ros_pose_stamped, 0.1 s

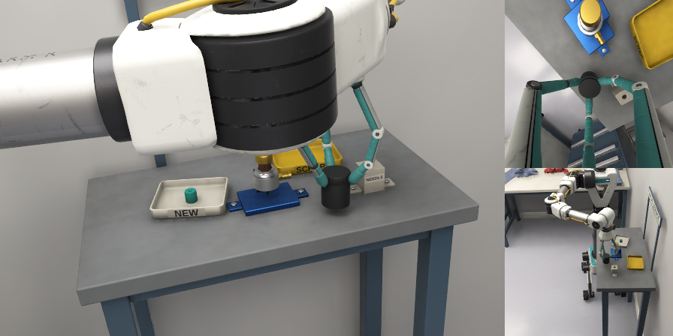R 611 -33 914, -1 0 -100, 95 32 -1, 37, tips 0 -23 198, 22 13 199, -22 13 199. Camera 304 -680 1294, 24 86 -45, 95 -31 -9
pose: {position: {x: 0.6105, y: -0.0331, z: 0.9144}, orientation: {x: -0.583, y: -0.813, z: 0.002, w: 0.002}}
gripper: {position: 0.0367}
thumb: {thumb_x: 0.0000, thumb_y: -0.0233, thumb_z: 0.1976}
index: {index_x: 0.0219, index_y: 0.0135, index_z: 0.1987}
middle: {middle_x: -0.0217, middle_y: 0.0131, middle_z: 0.1988}

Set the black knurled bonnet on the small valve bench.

pose: {position: {x: 0.6099, y: -0.0335, z: 0.9022}, orientation: {x: -0.618, y: -0.786, z: 0.001, w: -0.001}}
gripper: {position: 0.0218}
thumb: {thumb_x: 0.0000, thumb_y: 0.0027, thumb_z: 0.1886}
index: {index_x: -0.0182, index_y: -0.0075, index_z: 0.1808}
middle: {middle_x: 0.0183, middle_y: -0.0069, middle_z: 0.1808}
